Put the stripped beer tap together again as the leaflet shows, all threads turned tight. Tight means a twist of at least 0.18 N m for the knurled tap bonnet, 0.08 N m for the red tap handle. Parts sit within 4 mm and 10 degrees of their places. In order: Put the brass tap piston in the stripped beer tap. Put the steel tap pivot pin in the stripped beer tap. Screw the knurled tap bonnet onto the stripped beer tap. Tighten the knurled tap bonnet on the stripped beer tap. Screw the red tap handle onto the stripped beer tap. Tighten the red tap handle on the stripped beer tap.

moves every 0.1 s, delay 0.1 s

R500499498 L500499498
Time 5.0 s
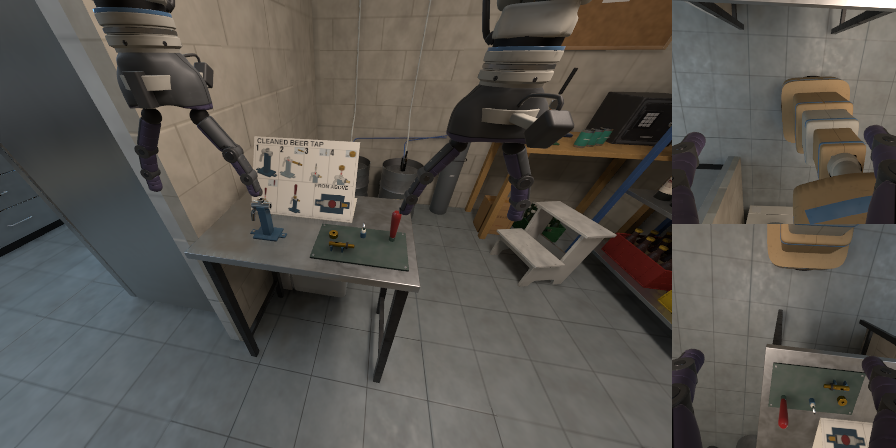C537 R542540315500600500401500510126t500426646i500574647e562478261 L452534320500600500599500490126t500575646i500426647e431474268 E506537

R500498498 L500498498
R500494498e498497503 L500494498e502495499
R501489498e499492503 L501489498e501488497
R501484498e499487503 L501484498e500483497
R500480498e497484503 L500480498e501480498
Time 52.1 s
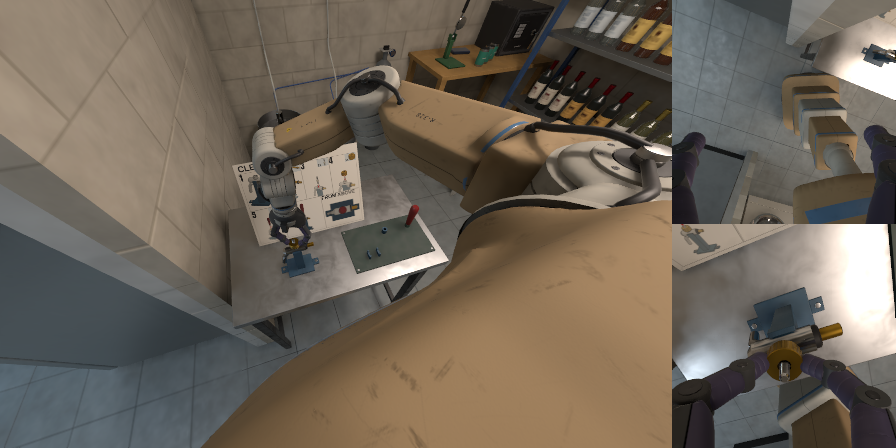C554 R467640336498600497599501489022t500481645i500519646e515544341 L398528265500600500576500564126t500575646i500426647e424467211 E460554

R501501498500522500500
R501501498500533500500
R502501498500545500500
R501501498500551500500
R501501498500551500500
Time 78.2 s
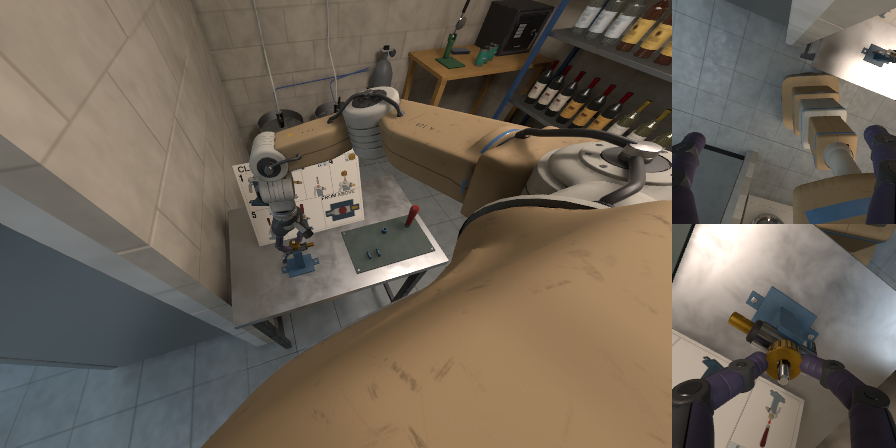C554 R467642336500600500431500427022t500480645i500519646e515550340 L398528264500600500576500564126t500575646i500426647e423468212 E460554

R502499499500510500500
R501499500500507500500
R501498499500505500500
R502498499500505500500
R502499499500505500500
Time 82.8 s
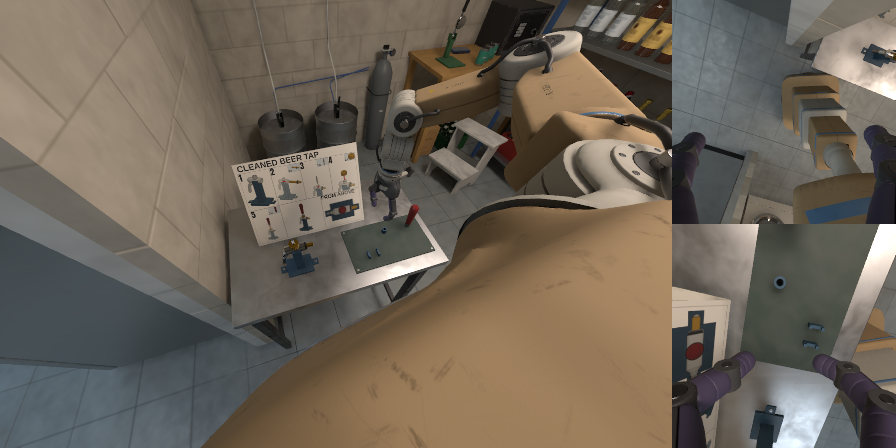C554 R535635363499600500549500413047t500468646i500531646e577535346 L398528265500600500576500564126t500575646i500426647e423468212 E460554

R535500514500481499500
R534500513501481500500
R534501513501482500500
R534502513501482500500
R534506513501484500500
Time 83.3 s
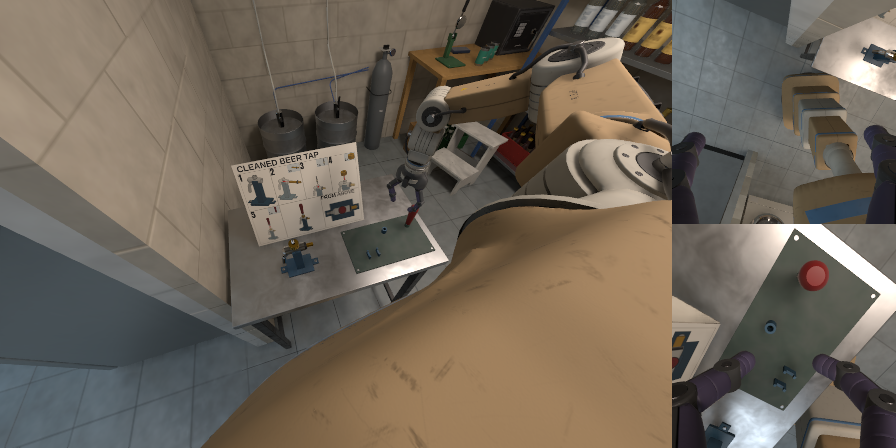C554 R554636371500600500576500435047t500468646i500531646e588535341 L398528265500600500576500564126t500575646i500426647e423468212 E460554

R534510513501488499500
R525511510501493499500
R516510505
R508505501
hold
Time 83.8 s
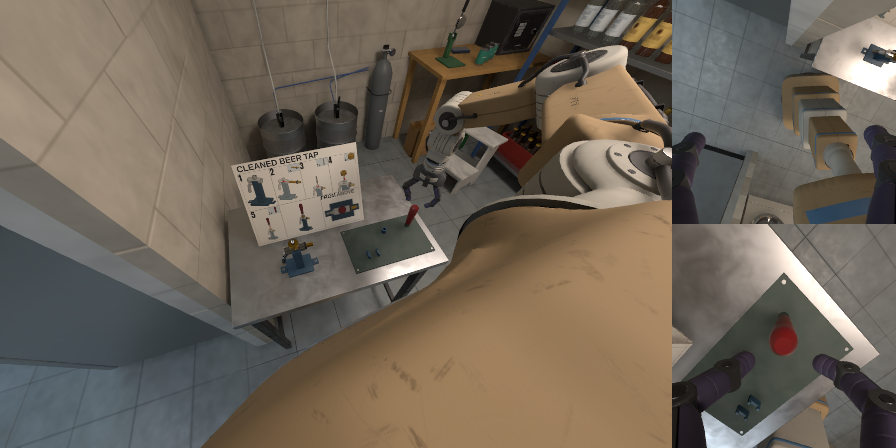C554 R569642377500600500587500451047t500468646i500531647e590537339 L398528265500600500576500564126t500575646i500426647e423468212 E460554

R500498499
hold
R499500499
R498507499
R497514499
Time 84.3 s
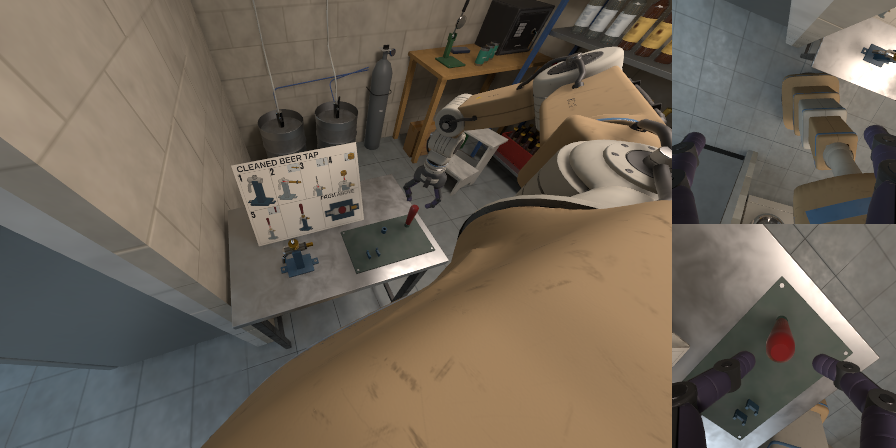C554 R569643378500600500587500450047t500468646i500531647e589538339 L398528264500600500576500564126t500575646i500426647e423468212 E460554

R497519498
R498521498
R499518498
R500512498
R500506498
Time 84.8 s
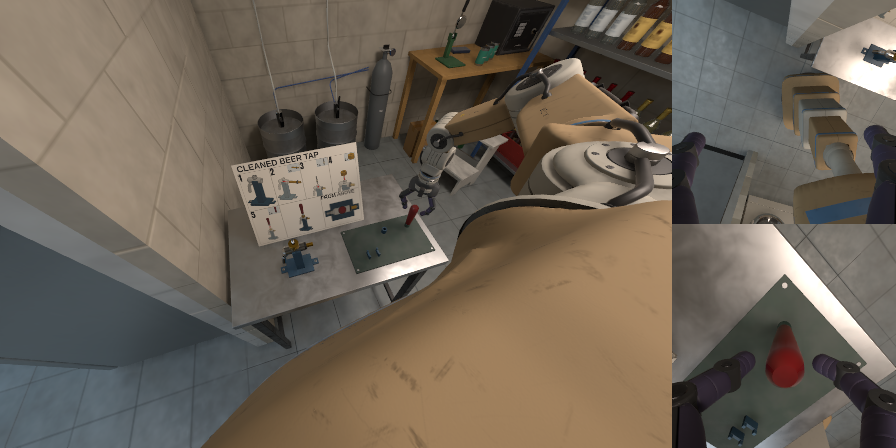C554 R568654378500600500587500450047t500468646i500531647e584542342 L398528264500600500576500564126t500575646i500426647e423468212 E460554

hold
hold
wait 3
R499498498
hold
R499497498
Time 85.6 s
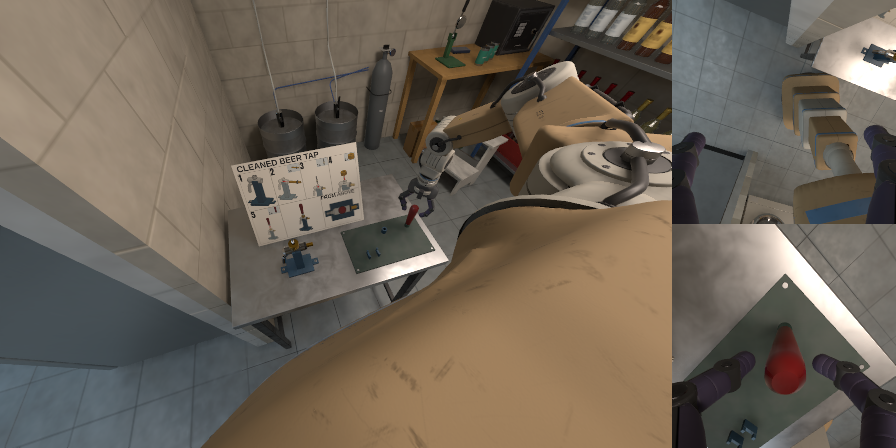C554 R568655378500600500587500450047t500468646i500531647e583543342 L398528264500600500576500564126t500575646i500426647e423468212 E460554

hold
hold
R500499499
R501499499
hold
hold
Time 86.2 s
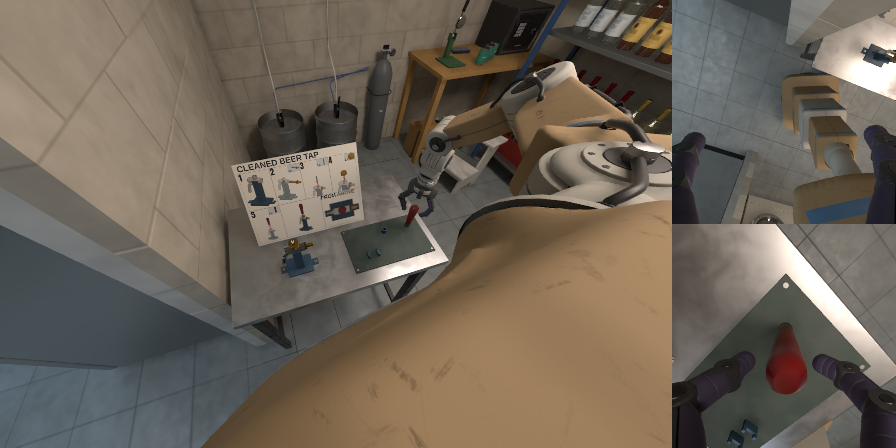C554 R568655378500600500587500450047t500468646i500531647e583543342 L398528264500600500576500564126t500575646i500426647e423468212 E460554

hold
Rt500504500i500495500
hold
Rt500504500i500495500
Rt500504500i500495500
Rt500504500i500495500
Rt500504500i500495500
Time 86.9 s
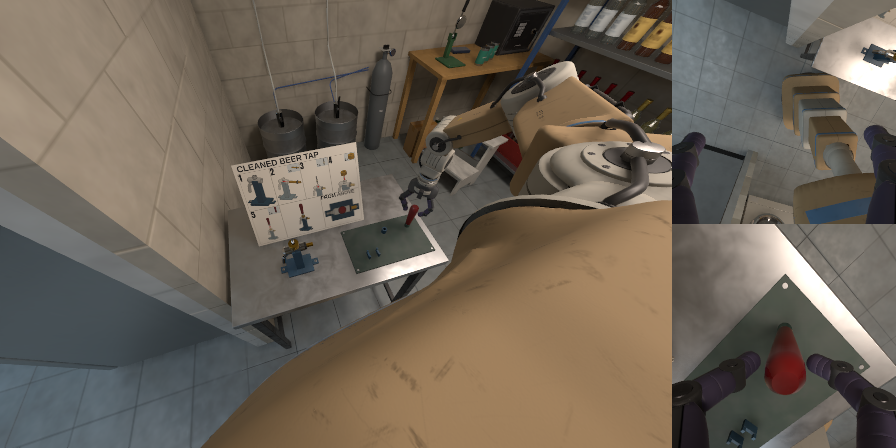C554 R568655378500600500587500450036t500473646i500526646e583543342 L398528264500600500576500564126t500575646i500426647e423468212 E460554

Rt500504500i500495500
Rt500504500i500495500
Rt500501500i500499500
Rt500508497i500486495
Rt500517493i500473488
Rt500525489i500464481
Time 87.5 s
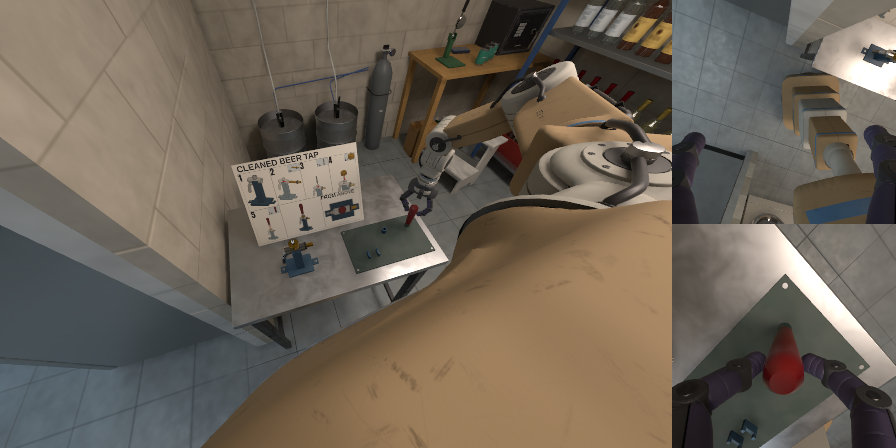C554 R568655378500600500587500450026t500478646i500520647e583543342 L398528264500600500576500564126t500575646i500426647e423468212 E460554

R500493498
R500484498t500525489
R495476496500498500500t500524489
R486471493500496500500i500465481
R474472488500493500500
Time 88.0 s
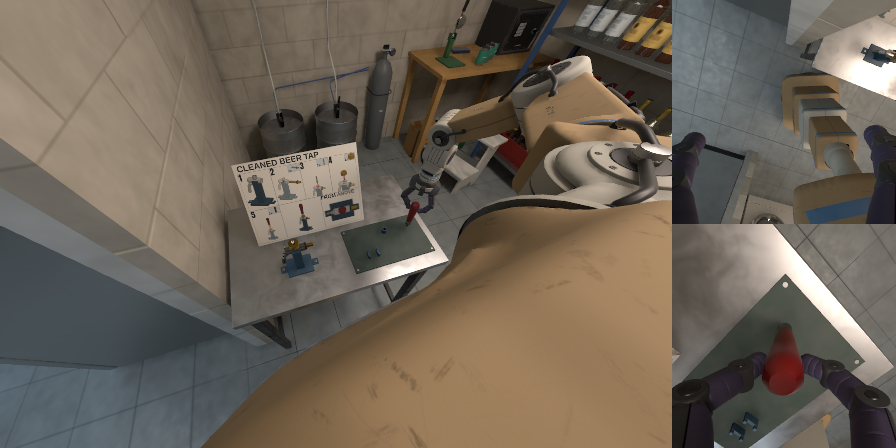C554 R567650377500600501587500451023t500480645i500519646e586541341 L398528264500600500576500564126t500575646i500426647e423468211 E460554

R463475483499489500500
R457478481499486500500
R455479480499486500500
R453479479499486500500
R455479479500486500500
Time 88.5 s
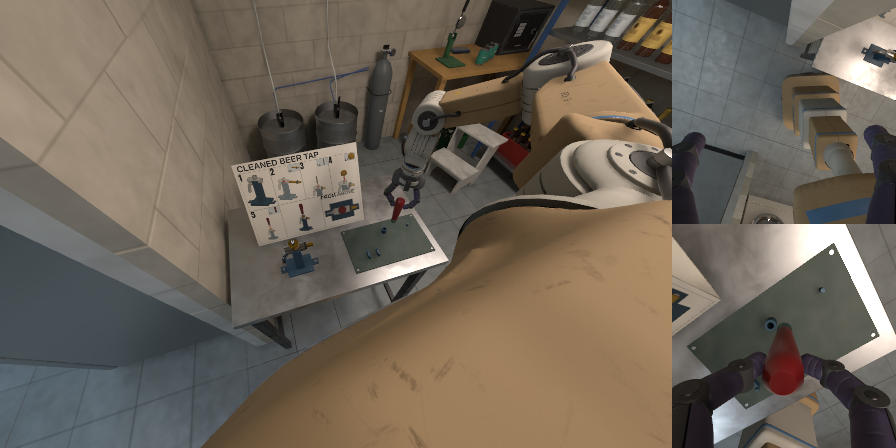C554 R548637370500600500595500470023t500480645i500519646e584536343 L398528264500600500576500564126t500575646i500426647e423468212 E460554

R457479480500487500500
R455478480499487500500
R455479480499486500500
R454479479500486500500
R456479480500486500500
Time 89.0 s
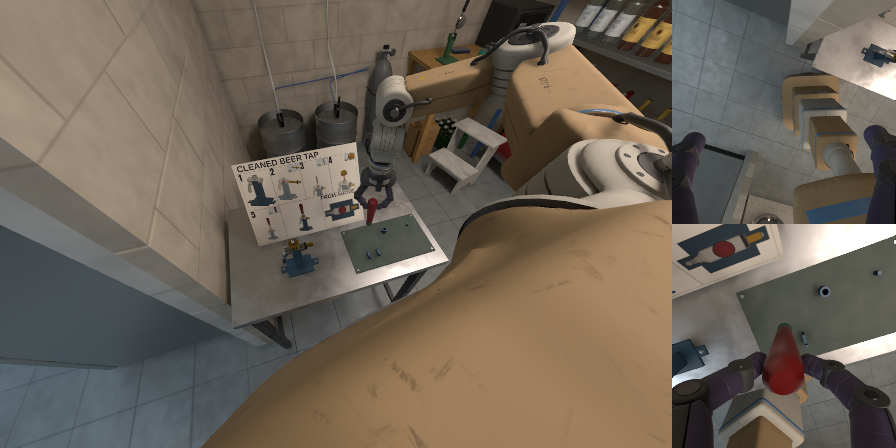C554 R524626359500600501600500496023t500480645i500519646e570532348 L398528264500600500576500564126t500575646i500426647e423468212 E460554

R455478479499486500500
R455478479499486500500e456480502
R456479480500487500500e454477498
R455479480500487500500e454481495
R456479480500486500500e456485492
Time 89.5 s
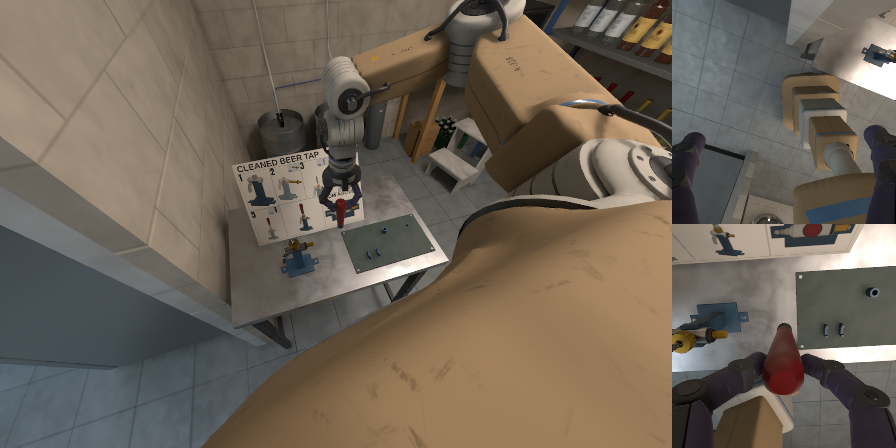C554 R499615349500600501598500522023t500480645i500519646e548523350 L398528264500600500576500564126t500575646i500426647e424467212 E460554

R456480480500486500500e456482488
R454483479499486501500e454484484
R455488480500487501500
R459494482500488501500
R471502486500491500500
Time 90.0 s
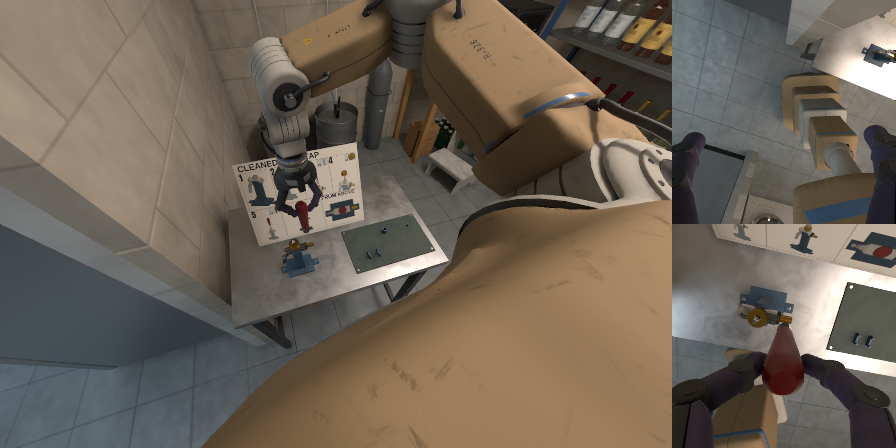C554 R475607339500600500589500546023t500480645i500519646e524515343 L398528264500600500576500564126t500575646i500426647e424468212 E460554

R487510493
R498511498
R502506500
R502500499500500501500
hold
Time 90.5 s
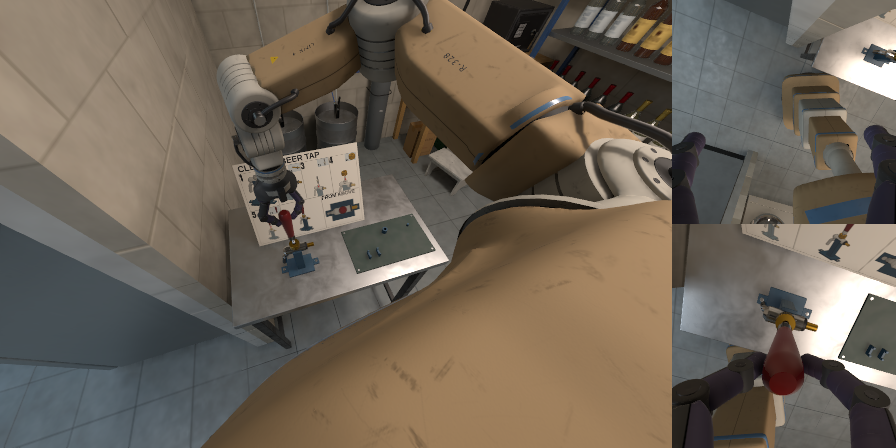C554 R467611336500600500585500553023t500480645i500519646e516518340 L398528264500600500576500564126t500575646i500426647e424467212 E460554

hold
hold
hold
R502499500
hold
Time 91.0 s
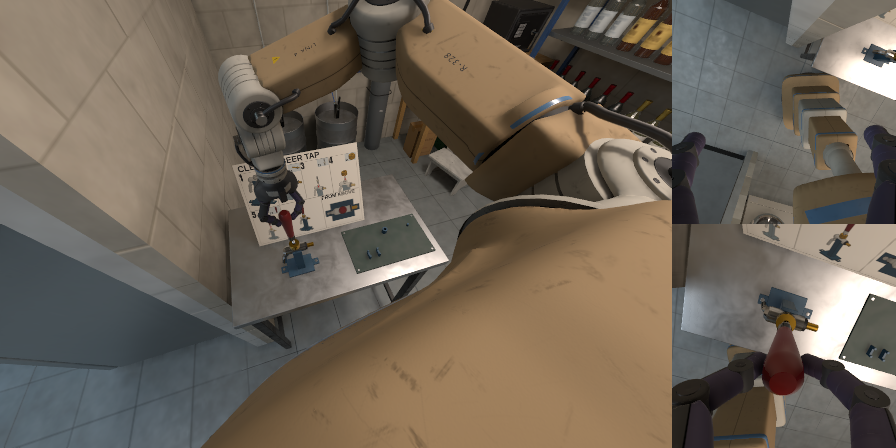C554 R467611336500600500585500553023t500480645i500519646e516518340 L398528264500600500576500564126t500575646i500426647e424468212 E460554

hold
hold
R501499499
R501501499
R502503498500500501500
R502504498
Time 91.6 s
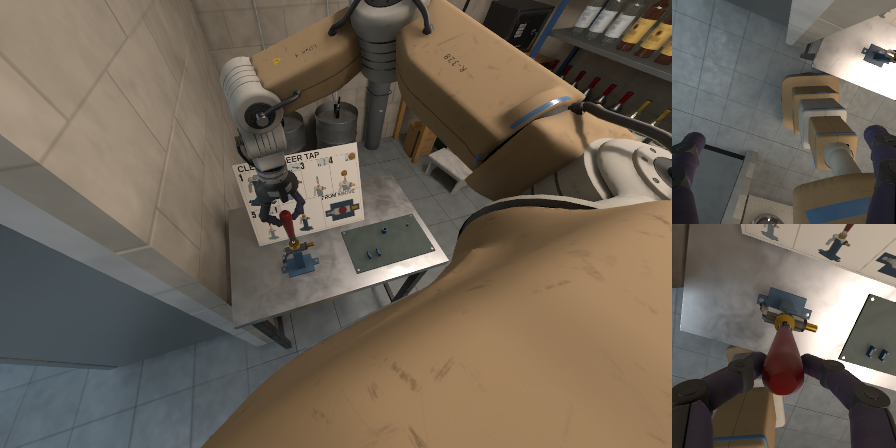C554 R467612336500600500585500553023t500480645i500519646e516518340 L398528264500600500576500564126t500575646i500426647e424468212 E460554

R501504499
R501504499
R501503498
R501503498
R501503499
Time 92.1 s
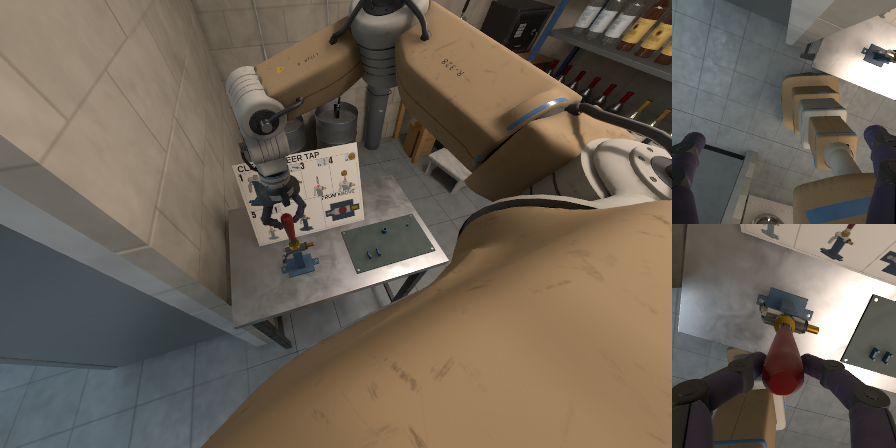C554 R467615336499600500585501553023t500480645i500519646e516520341 L398528264500600500576500564126t500575646i500426647e424468212 E460554

R501502499
R501498499
hold
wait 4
R500499499
R500500499500503501500
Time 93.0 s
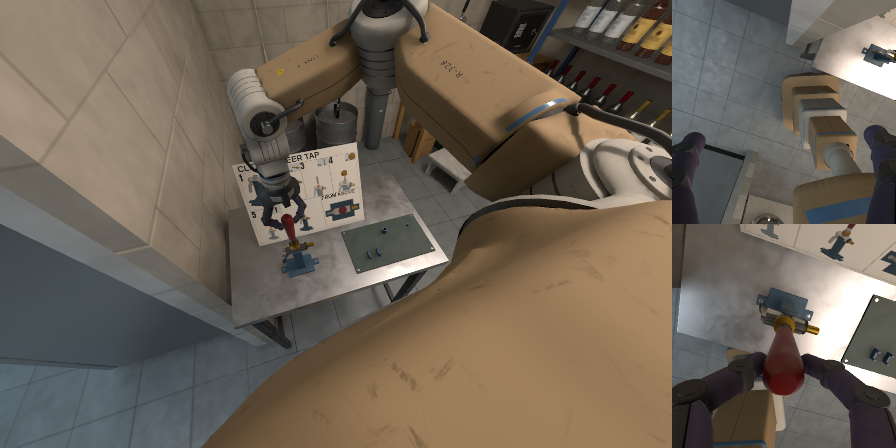C554 R467615336499600500585501553023t500480645i500519646e516521341 L398528264500600500576500564126t500575646i500426647e424468212 E460554

R501500498500521501500
R500500498500541500500
R500500498500549500500
R500500498500551500500e497504499
R500500498500551500500
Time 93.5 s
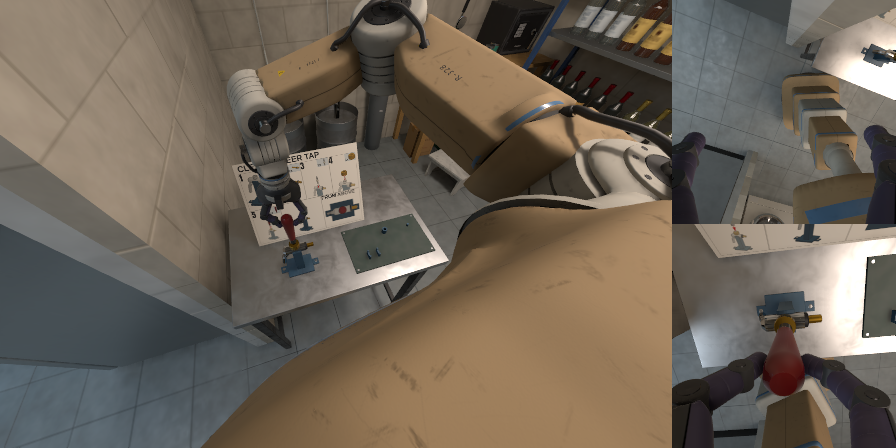C554 R467615336499600501600501506023t500480645i500519646e517524342 L398528265500600500576500564126t500575646i500426647e424468212 E460554

R500500498500552500500e496502498
R500500498499551500500e498500499
R500500498499550500500e497498498
R500500499500551500500
R500500498500551500500e497504499
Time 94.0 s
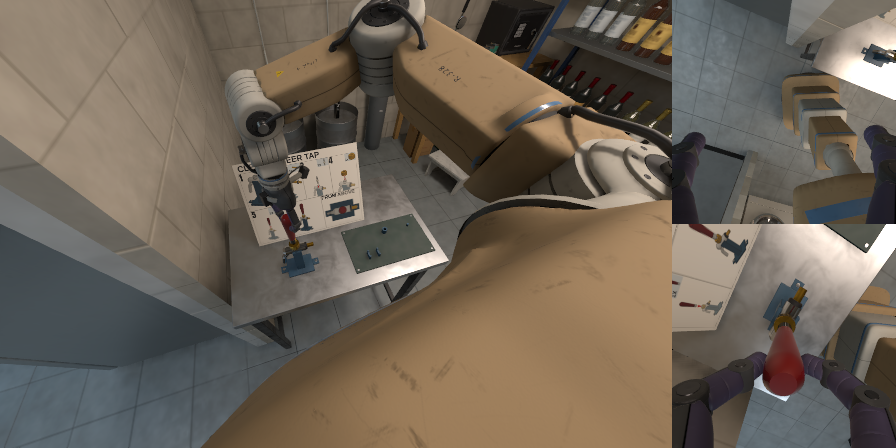C554 R467615336499600501563501422022t500480645i500519646e516523341 L398528265500600500576500564126t500575646i500426647e424468212 E460554

R500500498500552500500e498500499
R500500499500551500500e498500499
R500500499500552500500e497499498
R500500499500551500500
R500500499500551500500e498500499
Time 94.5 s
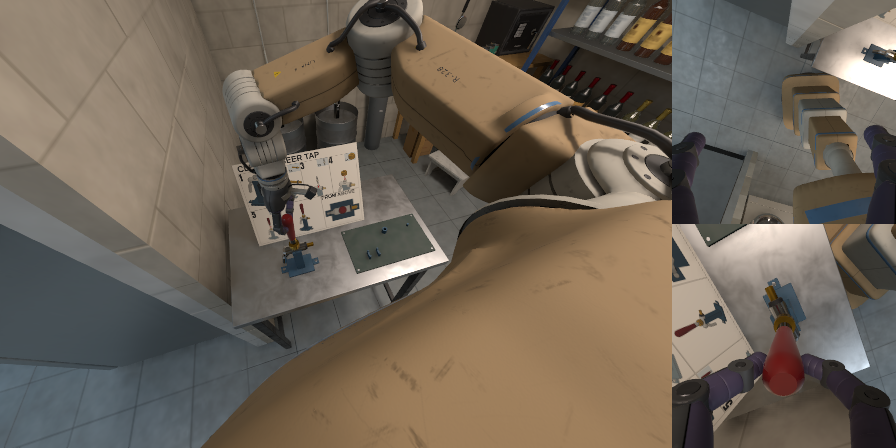C554 R467615336500600501473501404022t500480645i500519646e515523341 L398528265500600500576500564126t500575646i500426647e424468212 E460554

R500500499500550501500
R500500499500551501500e498501499
R500500499499552500500
R500500499499551500500e498501499
R500500499500551501500
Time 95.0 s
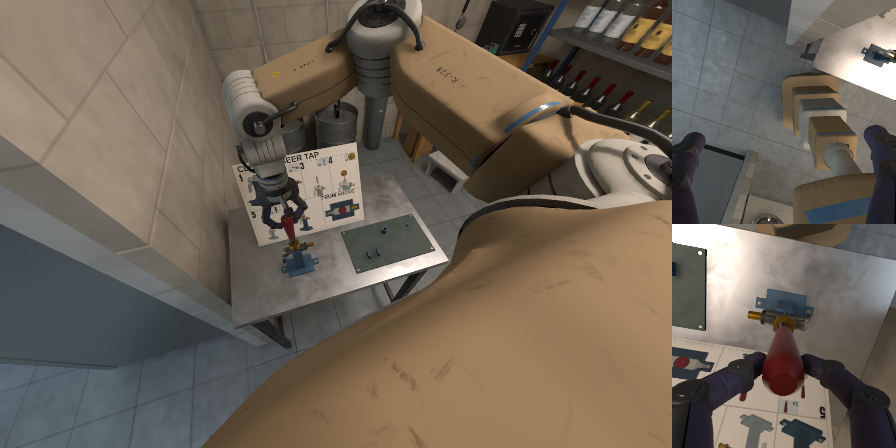C554 R467616336501600500406501467022t500480645i500519646e515524341 L398528265500600500576500564126t500575646i500426647e423468212 E460554

R500500499500550501500e500500500
R501500499500550500500
R501500499500552500500e501503501
R500500499500548501500
R500500499500530501500
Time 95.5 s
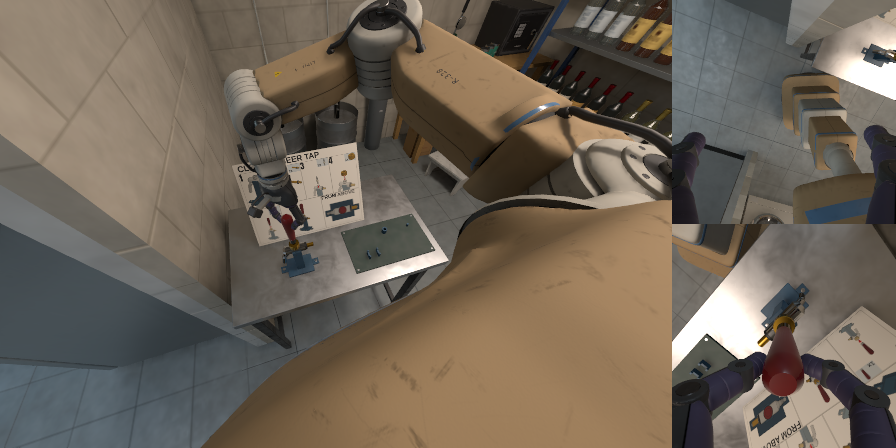C554 R467616337500600500418501558022t500480645i500519646e516524342 L398528265500600500576500564126t500575646i500426647e423468212 E460554

R500500499500511500500
R500500499500502500500
hold
R500498499
hold
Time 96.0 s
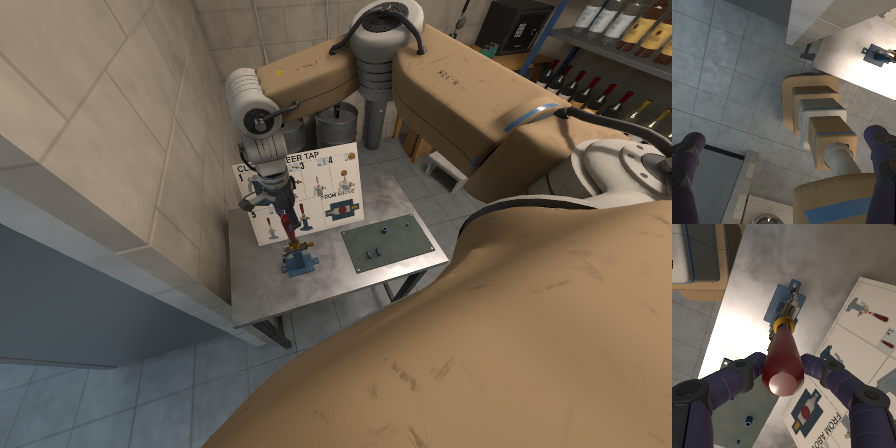C554 R467615336500600499437500578023t500480645i500519646e516526342 L398528265500600500576500564126t500575646i500426647e424468212 E460554

hold
hold
R501498499
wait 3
Rt500523490i500467483
R500499499t500511496i500483494
R500500499t500499500i500500501
Rt500498500i500502500
R500500499500499500500t500497500i500504500
R501500498500492500500t500495500i500507499
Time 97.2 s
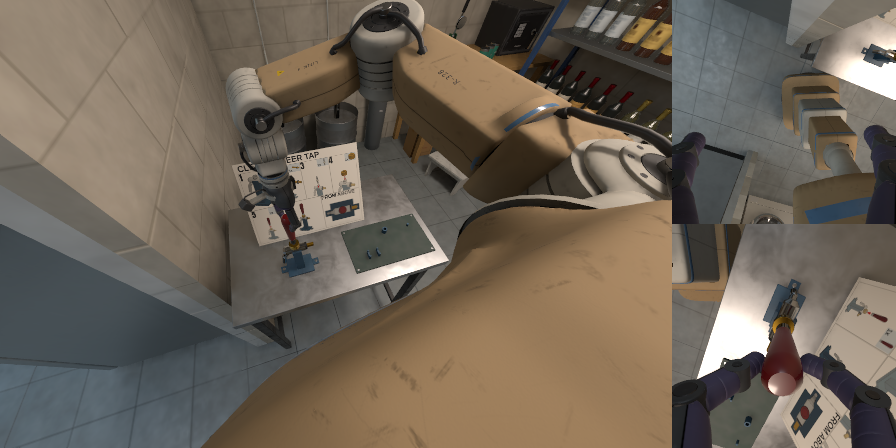C554 R467615337500600500437500577027t500477645i500521646e516526342 L398528265500600500576500564126t500575646i500426647e424468212 E460554

R501499498500483500500t500494500i500507500
R501499499500468500500t500497501
R501499499500454500500
R501498498501448501500e496490496
R501498498501448501500
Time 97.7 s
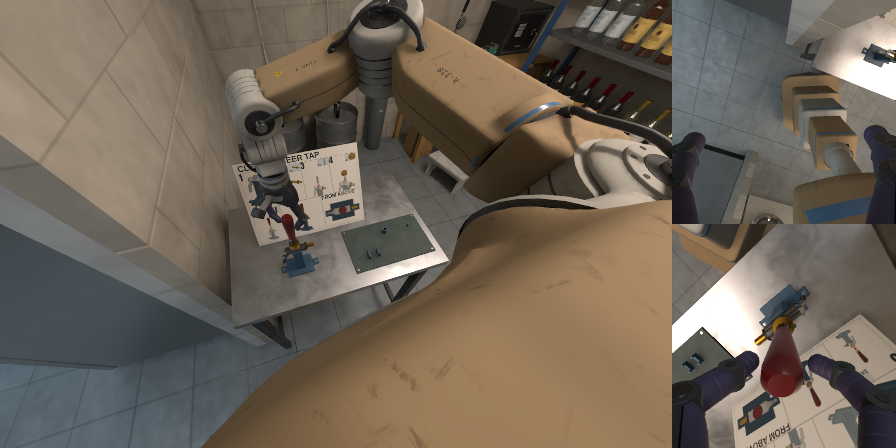C554 R467616336500600500405500532039t500471646i500527646e516524341 L398528264500600500576500564126t500575646i500426647e424467212 E460554

R501498499500448500500
R501499499500446500500
R501499499500448500500e494489494
R501498499501447500500
R501498498501448500500
